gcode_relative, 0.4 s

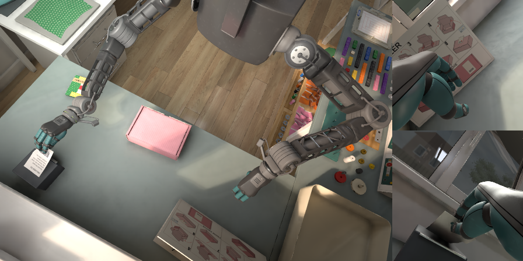R 783 -347 897, 89 -1 -46, 46 0 89, 0, tips 15 43 124, 21 54 125, 4 53 125, -12 49 121. L 502 337 953, 6 -1 -100, -97 22 -6, 36, tips 15 -21 125, 21 -72 125, 4 -72 126, -13 -73 122. Base. Camera 739 161 1814, -36 -8 -93, -53 84 13

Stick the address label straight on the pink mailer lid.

T1 G91 G1 X-19.0 Y22.7 Z53.1
T1 M100 (index) -0.3 -1.0 -0.4
T2 G91 G1 X0.0 Y0.0 Z0.0 A0.0 B0.0 C0.0 S36.1
